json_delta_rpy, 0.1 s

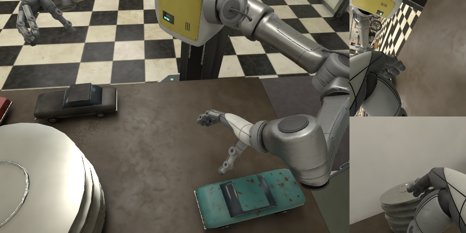R 592 -65 293, 6 87 -49, 93 13 33, 104, tips 9 -10 133, 25 112 135, 7 113 135, -11 113 131. L 519 448 132, 42 -31 -86, 60 80 0, 104, tips 7 22 127, 25 -124 128, 7 -125 128, -11 -125 124. Camera 806 535 655, -46 -36 -81, -64 77 2

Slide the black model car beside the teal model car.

{"left": {"position": {"x": 2.5, "y": -22.5, "z": -2.0}}}
